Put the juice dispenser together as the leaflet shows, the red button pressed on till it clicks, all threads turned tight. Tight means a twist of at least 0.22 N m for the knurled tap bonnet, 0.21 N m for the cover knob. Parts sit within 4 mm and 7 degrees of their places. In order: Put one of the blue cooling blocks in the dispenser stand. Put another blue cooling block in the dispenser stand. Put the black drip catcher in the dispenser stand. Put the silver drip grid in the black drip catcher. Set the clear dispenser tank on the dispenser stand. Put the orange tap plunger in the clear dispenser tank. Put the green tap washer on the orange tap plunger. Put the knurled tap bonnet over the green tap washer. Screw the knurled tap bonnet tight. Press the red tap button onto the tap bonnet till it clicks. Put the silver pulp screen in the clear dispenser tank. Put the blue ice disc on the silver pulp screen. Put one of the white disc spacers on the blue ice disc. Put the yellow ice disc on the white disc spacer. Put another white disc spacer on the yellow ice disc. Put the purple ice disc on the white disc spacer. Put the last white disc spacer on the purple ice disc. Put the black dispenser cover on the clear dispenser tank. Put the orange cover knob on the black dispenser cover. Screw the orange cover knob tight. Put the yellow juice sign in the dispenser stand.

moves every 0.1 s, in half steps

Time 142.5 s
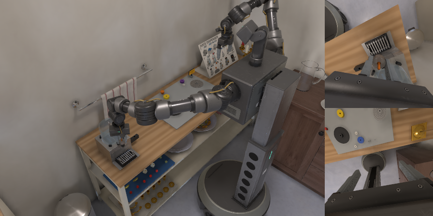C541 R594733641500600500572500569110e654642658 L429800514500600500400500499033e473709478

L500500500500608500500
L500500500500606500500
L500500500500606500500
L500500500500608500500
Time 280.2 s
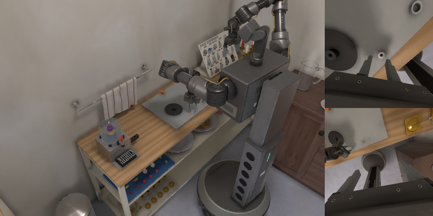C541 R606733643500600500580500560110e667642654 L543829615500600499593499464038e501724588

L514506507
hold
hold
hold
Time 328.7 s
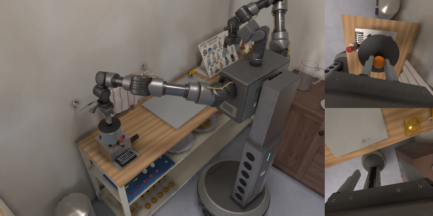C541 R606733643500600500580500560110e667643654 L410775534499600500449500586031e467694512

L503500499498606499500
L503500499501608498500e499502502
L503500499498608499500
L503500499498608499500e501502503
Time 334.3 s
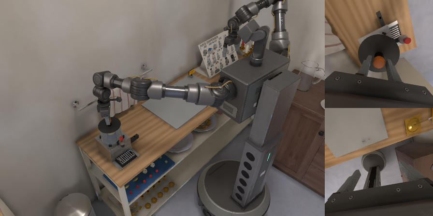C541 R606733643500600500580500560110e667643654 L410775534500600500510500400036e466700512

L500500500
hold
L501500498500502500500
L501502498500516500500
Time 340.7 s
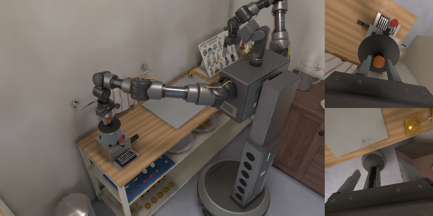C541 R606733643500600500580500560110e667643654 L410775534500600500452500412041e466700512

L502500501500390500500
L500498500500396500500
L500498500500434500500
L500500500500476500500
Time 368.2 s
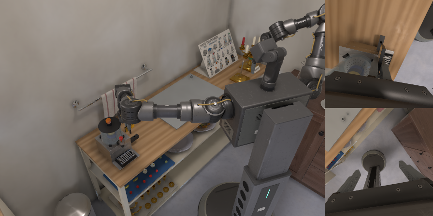C541 R641733588500600500596500526110e702643576 L437797538500600500571500429007e455710483

L492494490500504500500
L498498496
hold
hold
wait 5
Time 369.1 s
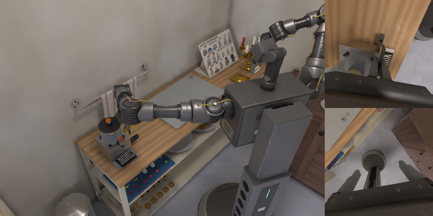C541 R641733588500600500596500527110e701643576 L436796537500600500569500428007e455710482

L511516509
L521532519
L525538524500502500500
L523534523
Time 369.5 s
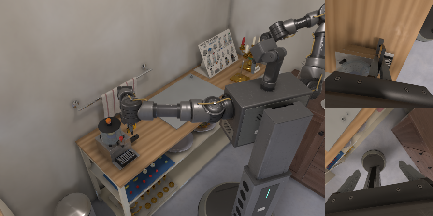C541 R641733588500600500596500526110e701643576 L440802540500600500569500428007e455711486

L516530516
L507522507
L502516501
L500514500
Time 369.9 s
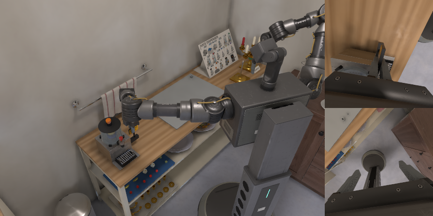C541 R641733588500600500596500527110e701643576 L441807542500600500569500427007e455712489

L500514500
L500512500
hold
hold
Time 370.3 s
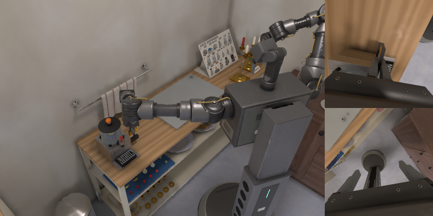C541 R641734588500600500596500526110e701643576 L441809542500600500569500428007e455713489

hold
L501512498
L501522498
L500522500
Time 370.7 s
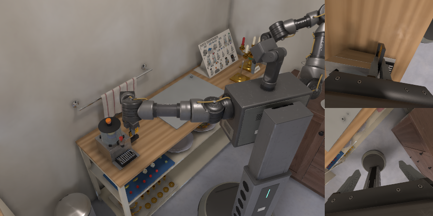C541 R641734588500600500596500526110e701643576 L441812542500600500569500428007e455714490

L500514500
L500508500
hold
hold
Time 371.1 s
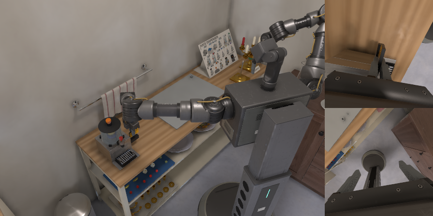C541 R642733588500600500596500526110e701643576 L441813542500600500569500428007e455714490

hold
L500502500500500500510
hold
hold
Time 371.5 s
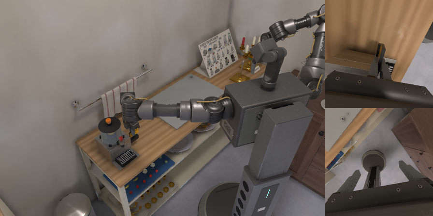C541 R641734588500600500596500527110e701643576 L441813542500600500569500427014e455714490

hold
L500496500
L500474500
L502446501
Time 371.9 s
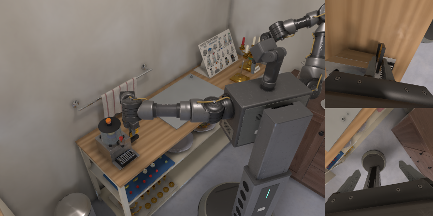C541 R641733589500600500596500526110e701643576 L441810542500600500569500428017e455714490

L511422509
L524412521500500500540
L544424542500500500540
L559448556498500499540
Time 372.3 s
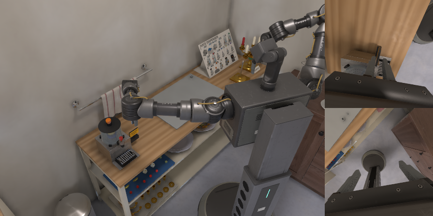C541 R641733588500600500596500526110e701643576 L448794548500600501569501428027e456709489

L557466558498500499540e506470552
L545476547498500499536e508468546
L532482531
L522488517500500500500
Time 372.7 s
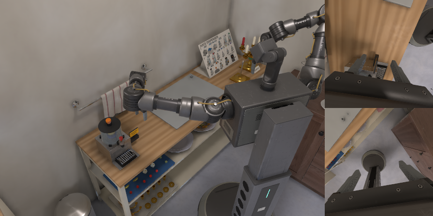C541 R641734589500600500596500527110e702643576 L457789557500600500569500427070e457704498

hold
L503500502
hold
hold
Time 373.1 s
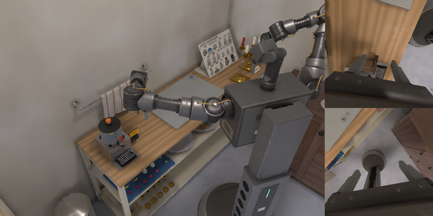C541 R641733588500600500596500527110e702643576 L457789557500600500569500428070e457704499

hold
hold
hold
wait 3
L500498500
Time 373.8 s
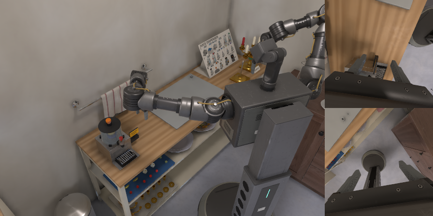C541 R641734588500600500596500526110e702643576 L457789557500600500569500427070e457704499

hold
hold
L500500500
hold
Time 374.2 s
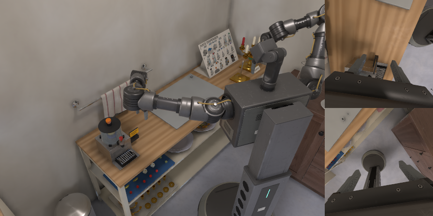C541 R641733588500600500596500526110e702643576 L457788557500600500569500427070e457704499

hold
hold
hold
hold
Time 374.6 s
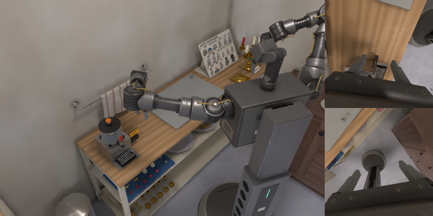C541 R641733588500600500596500526110e702643576 L457788557500600500569500427070e457704499

done
